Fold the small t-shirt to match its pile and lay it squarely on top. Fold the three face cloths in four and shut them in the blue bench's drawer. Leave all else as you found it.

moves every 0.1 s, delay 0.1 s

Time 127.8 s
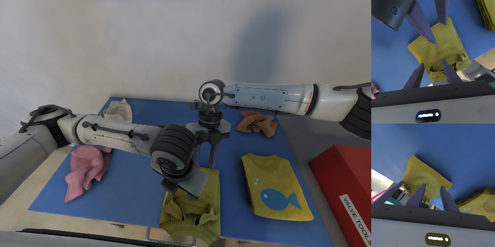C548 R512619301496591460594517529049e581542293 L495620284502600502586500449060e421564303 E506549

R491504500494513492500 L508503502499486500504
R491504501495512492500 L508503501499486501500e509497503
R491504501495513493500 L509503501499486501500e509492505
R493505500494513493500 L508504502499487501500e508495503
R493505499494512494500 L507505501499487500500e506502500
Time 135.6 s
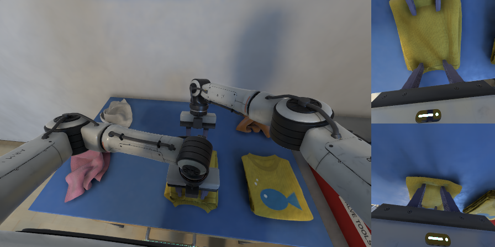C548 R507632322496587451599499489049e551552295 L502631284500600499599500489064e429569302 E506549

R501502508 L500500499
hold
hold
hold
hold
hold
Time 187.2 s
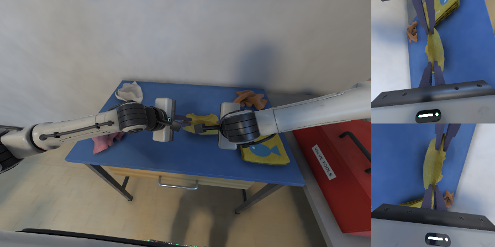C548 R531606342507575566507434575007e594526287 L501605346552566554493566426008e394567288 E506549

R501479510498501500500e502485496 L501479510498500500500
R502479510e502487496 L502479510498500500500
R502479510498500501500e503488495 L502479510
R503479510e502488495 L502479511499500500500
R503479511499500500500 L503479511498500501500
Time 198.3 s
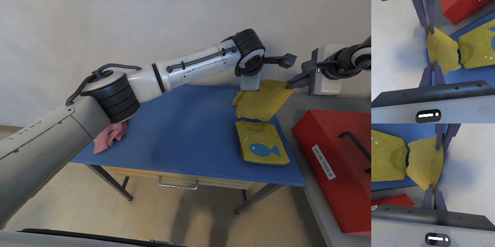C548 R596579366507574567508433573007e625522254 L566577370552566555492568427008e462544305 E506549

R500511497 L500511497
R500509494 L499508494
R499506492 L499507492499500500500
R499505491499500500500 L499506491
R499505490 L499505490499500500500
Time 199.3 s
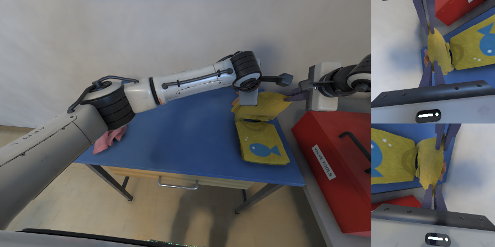C548 R595587358507575566508434575007e628526250 L565586361552567554493566425008e458549305 E506549

R499507487499500501500e503500492 L498507487499500501500e496501501
R498506488498500500500 L499506488498500501500e497502500
R498506488 L499507487e497503500
R499508488499500500500 L499507487499500500500
R499509487499500500500 L499508488499500500500
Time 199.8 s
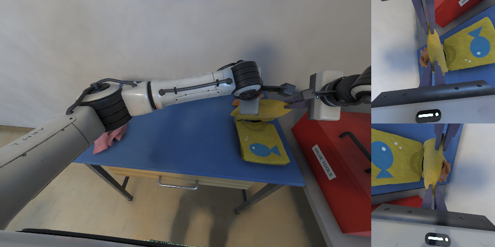C548 R594590351507576564508435576007e629526246 L564589354551568553492565424008e456551305 E506549

R499509488498500500500 L499509488498500500500
R499509489 L498509488498500500500
R499509489 L498509489
R499509488499500500500 L499510489499500500500
R499509488498500500500 L499510489498500500500
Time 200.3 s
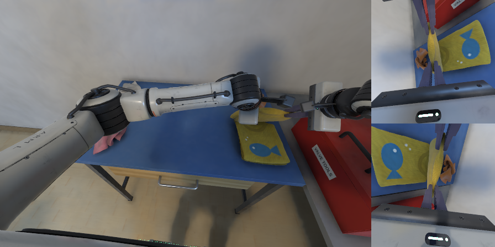C548 R594595345507577563508437577007e631529242 L563594348551569551492563423008e454554305 E506549

R499510489498500501500 L499509488
R499509490 L499508489499500501500
R499505493499500500500 L500506493
hold
hold
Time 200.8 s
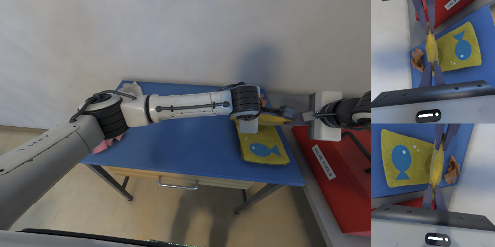C548 R593599340507579561509439579007e632530239 L563598343551570550492562422008e454557305 E506549

hold
R500500500
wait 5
R500500498 L500501499
R500499495 L501502498
R501500494 L501503496
R501501494 L500504495
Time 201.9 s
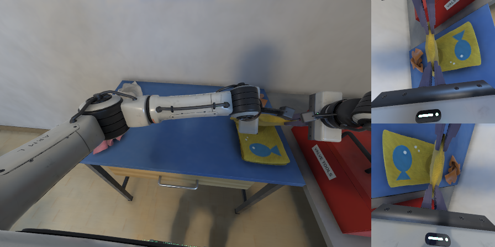C548 R593599339507579561508439579007e632530238 L563598343551570550492561422008e454557304 E506549

R500504492 L500505494
R499505491 L499506494499500500500
R499507491 L500507492
R499509490499500500500 L499508491
R499509490 L499508490
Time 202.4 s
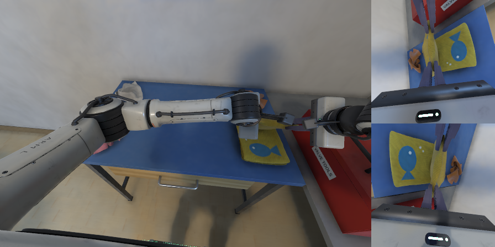C548 R593601335507579561508439579007e633532235 L563601340551571549492561421008e454559304 E506549

R500508491 L499507491499500500500
R499509490499500500500 L499508491
R498509490 L499509491
R499509491 L499509491
R499509491 L499508491499500500500
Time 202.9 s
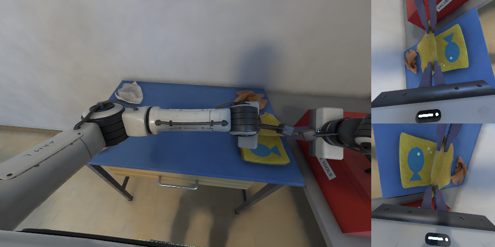C548 R592606329507580560508440579007e633534232 L563606335551571549492560421008e453562303 E506549

R499509490499500501500 L499508491
R499509491 L498509491
R498510491499500500500 L498509491499500500500
R498510490 L499509491
R499510491499500500500 L499509492
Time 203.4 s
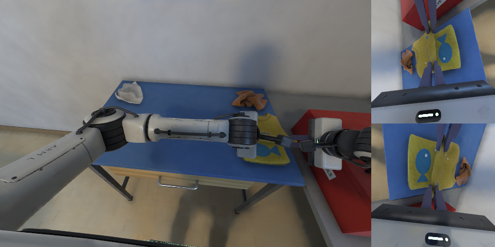C548 R592611325506580559509440580007e634535229 L562610330551572548492559420008e453565302 E506549

R500509492 L499509491499500500500
R499509492 L499508492
R499508492 L499507493
R499508493 L500508494e500501500
R499508494 L500508494
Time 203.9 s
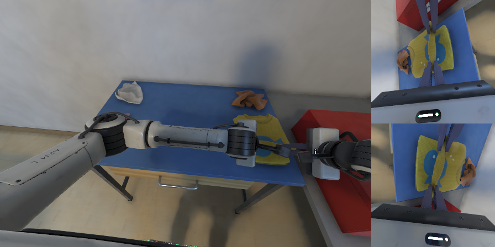C548 R591616320506581559509441580007e634537227 L561615325551572547492559419008e452568301 E506549

R499508494 L500507494
R499507494 L499506494
R500505496 L499504496
hold
hold
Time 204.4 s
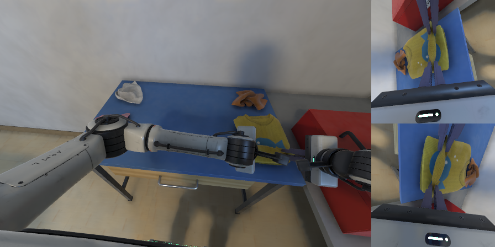C548 R591620317506581559509441580007e634538226 L561618322551572547492559419008e452569300 E506549

hold
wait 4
R499502499 L500502499
R499504499500500500509 L499504498500500500508
L499503499
R500501500499500500516 L500501501500500500516
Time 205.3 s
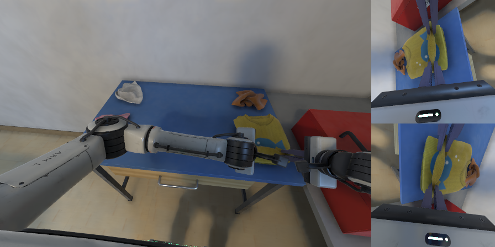C548 R591620317506581559509441580007e634538226 L561619322551572547492559419008e452570300 E506549

R500500501498500500500 L500499502499500500500
R500499501497500500500 L500498501498500500500
R500499499497500500500 L500499499497500500500
R499499496496500501500 L500500496496500501500
R499500493495500501500 L499500492495500501500
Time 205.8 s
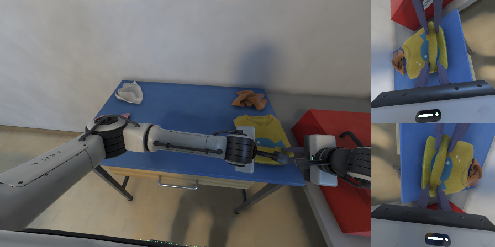C548 R591620316506583555509444583023e634537228 L561619322551574545492556417024e452569300 E506549

R499500492495500500500 L499499490495501501500
R499500491495500500500 L499500489495500500500
R499499491495500501500 L499500490495500500500
R499500491495500501500 L499500490495500501500
R499500491495500501500 L499499490495500501500
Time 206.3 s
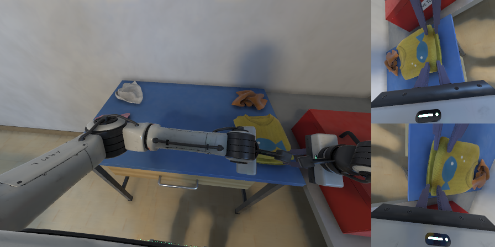C548 R590620312505588547510452587023e634537227 L560619317550578538491548413024e452569300 E506549

R499500491495500500500 L499499489495500500500
R499499490495500500500 L499500489495500500500
R499499491495500500500 L499500489495500501500
R499500491495500501500 L499500489495500501500
R499500491495500501500 L499500489495500501500
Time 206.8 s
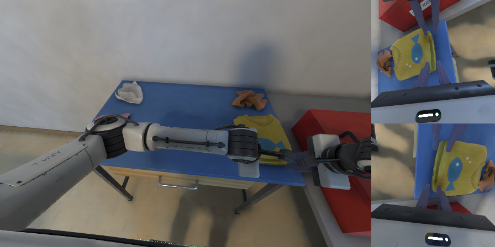C548 R589620307504592539510461592023e634536227 L560618311549582530491539409024e452570300 E506549

R499500490495500500500 L498500490495500501500
R499500491495500500500 L499500490495500500500
R499499491495500501500 L499499490495500500500
R499495491495500501500 L499495490494500501500
R500489491494500501500 L499489491494500501500
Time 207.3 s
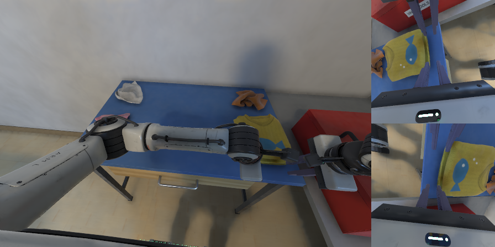C548 R589619302503595530510470595023e634536226 L559618305548585522490530405024e452570300 E506549

R500483495493500501500 L500482494493500501500
R500480498493500500500 L500479497493501500500
R499487500 L500486500
R500496500498500500500 L500496500499500500500
hold
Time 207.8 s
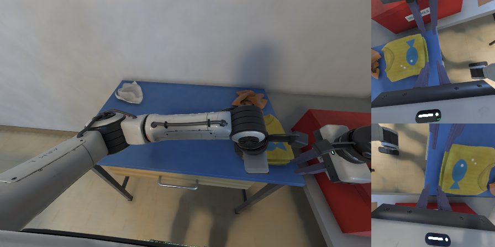C548 R589612300502598521510479597023e634534228 L559610303548587513490521403024e453567301 E506549

R500500500
R498499501500500500503 L497499501500500501503
R490494504500501502500 L485495505499501502500
R480488507499503503505 L471490508498502503504
R475485508498503504500e495488523 L464487510497503504500e474488509
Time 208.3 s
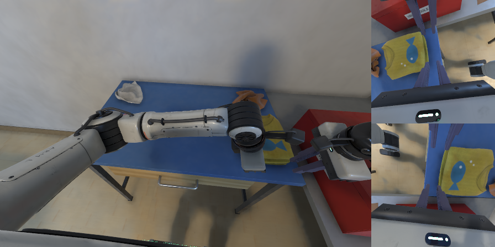C548 R584609301500598520513480597023e633533232 L552608305546588512488519403025e449566303 E506549

R474486509497503504506 L464488510497504505505
R474489509497503505500 L465489510498503505500
R472491509498503505507 L465492509498503505500
R469494511499504505500 L465495509498505504500
R467497512500504505500 L466498509499507504500
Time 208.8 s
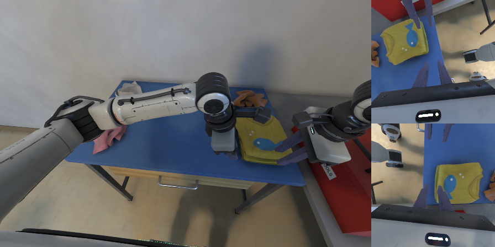C548 R569604307493599516520486597030e629527246 L533603310539592505480514403030e435561305 E506549

R466500512500504505500 L466501510499507504500
R465502512500505504500 L467503510499507503503
R463503513501505504500 L467504510500507503500
R463504514501504505503e482495528 L466504509500507503504
R463504513500504505500e483496526 L467504509500507504500
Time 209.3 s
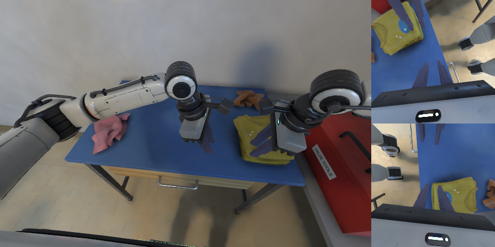C548 R552604313488598517529487595030e623526259 L517604315534594500467512406030e423560304 E506549

R464503513500504505504 L467505509499507504504
R463503513501504505500 L466505510499507503500
R463504514501504505503 L466505510500507503500
R463503514500504505500 L466504510500507503500
R464504513500504505500 L467504510500507504500
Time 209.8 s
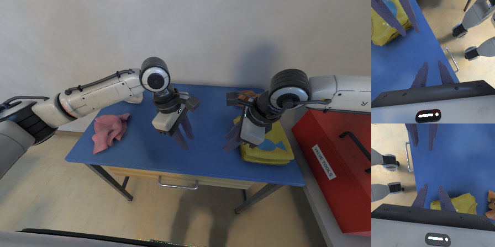C548 R532607320480596518537490592035e612526273 L498606320528596495454509412034e411559301 E506549

R463503513501505505500e477503520 L467504510500507504503
R463504513501505505500e476503519 L466504510499507503500
R464504514501504505500e477504517 L466504510499506503500
R464503514500504505503e476505516 L466505509500507503500
R464503513500504505500 L467505510500507504500
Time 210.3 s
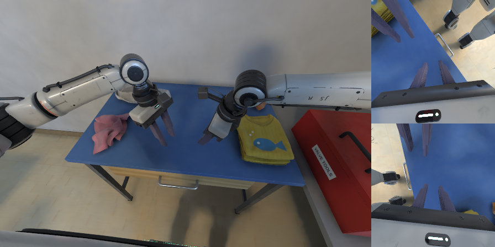C548 R512609327473594520545494589035e599529284 L480609325522597491443505418037e401557297 E506549

R463503513501504505500 L466505510500507504500
R463503514501505505500 L466504510500507503500
R463504513500505505500 L467504510500507503503
R463503513500504505500 L467504510500507503500
R467503513501504504500 L468504509500506503500e490492495
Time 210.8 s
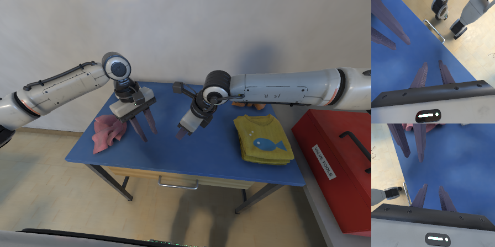C548 R492611334467592522553499585038e584533292 L462611331515598489432502427037e394555293 E506549

R479501508501503503500 L480502505500504502500e494494497
hold
L500500500500500501500
R501500500
hold
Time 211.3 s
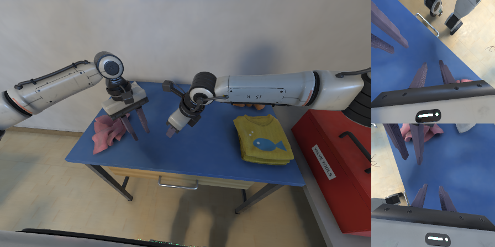C548 R484611337465590524556500583038e577535294 L455612333512599488428500430040e390554292 E506549

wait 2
B502500504
B507500515
B514500530
R499501501 L499501501 B520501544
R498501501 B525501556
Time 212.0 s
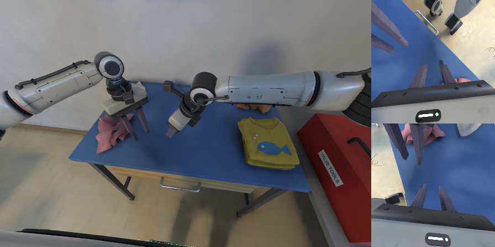C548 R484611337465590524556500583038e577535295 L455612333512599488428500430040e391554292 E506549

L499501500 B529502565
B531502570
L499500500 B531502570
R500500500500499500500 B529502566
B526502559
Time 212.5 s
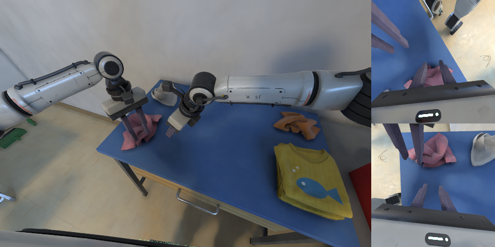C548 R484612337465591524556500583038e576535294 L454612333512599488429500430040e390553291 E506549

B522501549
B516500535
L501500500 B508500519
R501499499 L502500499
R502499499501501500500
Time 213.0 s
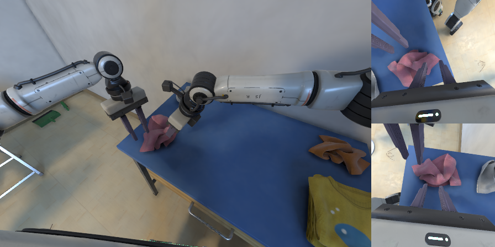C548 R484612337465591523555500584038e577535294 L454612333512598487428500430040e391553291 E506549

L501500500
R500500501500500500500
hold
hold
hold
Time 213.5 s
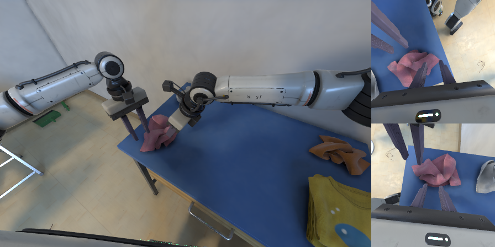C548 R484611337465590524556499583038e577535294 L455612333512599488428500430040e391554292 E506549

R502501508500502500500 L499501510500494501500
R504502516500504500500 L498502521501489501497
R505503520500504500500 L498503525501487501500
R505503520500504501500 L498503525502487502500
R505502519500504501500 L498502525502487502500
